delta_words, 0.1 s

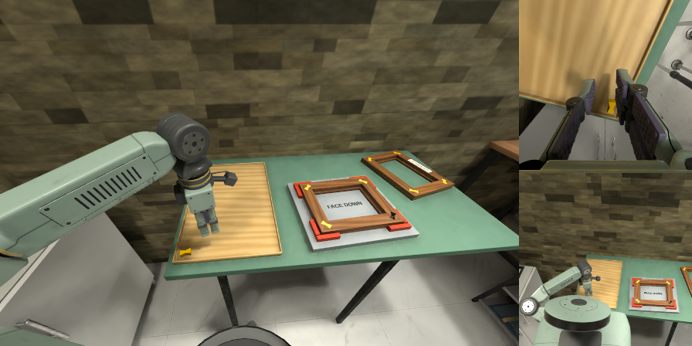R -131 402 299, 0 100 1, 38 1 -92, 26. Base. Camera 490, 0 62 78, 100 0 0

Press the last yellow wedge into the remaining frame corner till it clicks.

R left 45 down 13 near 27 cw 5
